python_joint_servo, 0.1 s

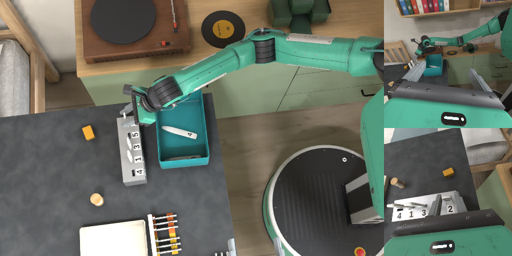R joints 59 27 -49 76 -144 65 29, 843 -208 108, 68 10 -72, 13 -99 -2, 32. L joints 25 32 6 118 -68 86 -52, 489 204 295, 5 -98 -17, -97 -1 -26, 110. Torso joints 592. Camera 644 269 1338, -1 -33 -94, -100 4 0
right.servo_j([1.025, 0.466, -0.849, 1.321, -2.510, 1.143, 0.502])
right.gripper.move(0.032)
left.servo_j([0.444, 0.552, 0.098, 2.052, -1.181, 1.501, -0.911])
left.gripper.move(0.110)
torso.move(0.592)

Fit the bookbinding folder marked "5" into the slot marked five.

right.servo_j([1.025, 0.471, -0.847, 1.330, -2.507, 1.148, 0.503])
left.servo_j([0.444, 0.552, 0.099, 2.053, -1.181, 1.501, -0.911])
